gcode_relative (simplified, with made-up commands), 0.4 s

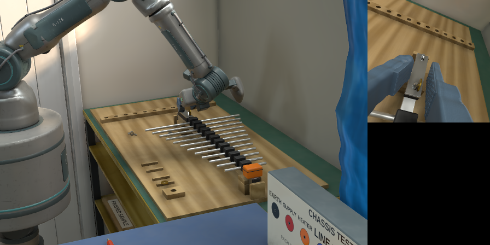R 577 70 113, -7 86 -50, 99 12 8, 23. Base. Camera 177 -1748 707, 19 92 -33, 97 -22 -5

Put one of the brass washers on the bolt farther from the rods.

G91 G1 X-3.4 Y-0.4 Z15.9 A-9.1 B-13.3 C11.3 S23.1
